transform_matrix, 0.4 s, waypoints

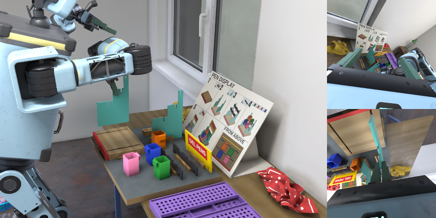R 369 108 247, 33 4 -94, -1 100 3, 5. L 391 250 505, 65 -69 -31, -57 -72 40, 110. Base. Camera -66 -1401 804, 38 85 -38, 92 -40 1
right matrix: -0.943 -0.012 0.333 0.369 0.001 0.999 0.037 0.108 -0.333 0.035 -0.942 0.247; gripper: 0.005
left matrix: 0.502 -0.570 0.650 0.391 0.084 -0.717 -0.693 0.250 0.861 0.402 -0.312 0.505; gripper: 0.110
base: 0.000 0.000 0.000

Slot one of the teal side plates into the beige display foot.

right matrix: -0.941 -0.003 0.340 0.359 -0.001 1.000 0.004 0.109 -0.340 0.004 -0.941 0.222; gripper: 0.000
left matrix: 0.504 -0.568 0.650 0.391 0.082 -0.718 -0.691 0.249 0.860 0.402 -0.316 0.505
base: -0.001 0.000 0.000
